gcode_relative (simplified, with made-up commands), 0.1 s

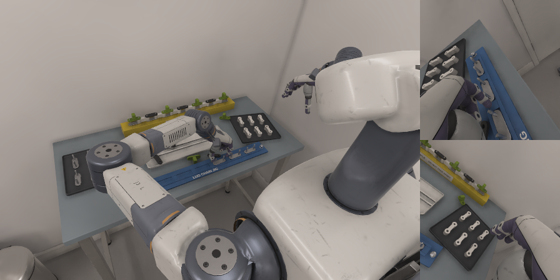R 453 -360 255, 0 0 -100, 100 0 0, 96, tips 15 -12 123, 21 106 124, 4 106 125, -13 107 122, -28 104 102. L 499 -80 42, -4 2 -100, 1 100 2, 34, tips 15 -13 125, 15 -81 126, 6 -43 74, -10 -40 65, -22 -40 58. Base. Camera -21 321 712, 62 -41 -67, -49 -87 8

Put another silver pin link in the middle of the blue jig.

T2 G91 G1 X2.5 Y7.5 Z13.3 A0.0 B0.0 C1.9 S34.1
T2 M100 (little) 0.4 0.5 0.9
